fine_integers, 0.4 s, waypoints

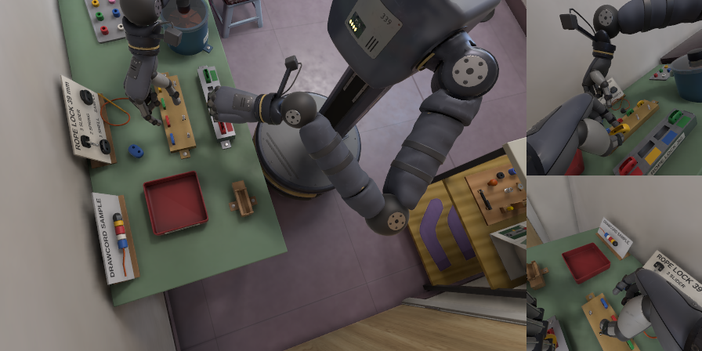R 613 -94 115, -27 38 -88, 94 32 -15, 31, tips 15 15 124, 15 79 126, 6 43 74, -10 41 65, -22 40 58. L 504 -51 114, 16 -42 -89, -74 55 -39, 2, tips 15 -34 124, 16 -58 125, 7 -45 63, -10 -42 56, -22 -41 51. Base. Camera 708 272 812, -28 -16 -95, -82 55 15
61346,-9396,11472,-15908,-21475,-2062,3094,1539,1522,12429,1494,7896,12571,617,4337,7390,-978,4066,6489,-2190,3992,5819,50417,-5053,11363,12951,-27378,7132,216,1515,-3411,12406,1627,-5755,12520,664,-4498,6294,-1003,-4229,5598,-2188,-4138,5073,0,0,0

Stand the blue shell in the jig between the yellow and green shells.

67839,-9276,8249,-17264,-23771,-972,3082,1534,1534,12430,1500,7978,12570,617,4335,7459,-978,4070,6558,-2091,3894,5946,49369,-6584,9261,16207,-26607,3607,30,1615,-4558,12023,1791,-4676,12126,662,-4497,6279,-1049,-4181,5655,-2150,-4142,5058,-1,0,0
